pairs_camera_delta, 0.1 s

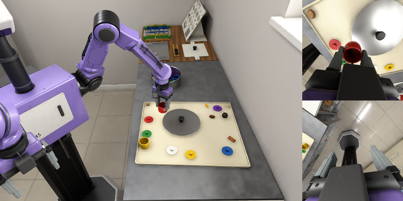R -300 199 549, 6 76 64, -67 50 -54, 94. L 61 28 1112, 6 77 63, 82 33 -47, 48. Base. Camera 857, -6 -76 -64

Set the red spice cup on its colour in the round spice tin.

R: position x=-1 y=+0 z=+0 | L: position x=+6 y=-45 z=+53 rotation rx=-0.1 ry=-7.9 rz=-6.6 grip=-10
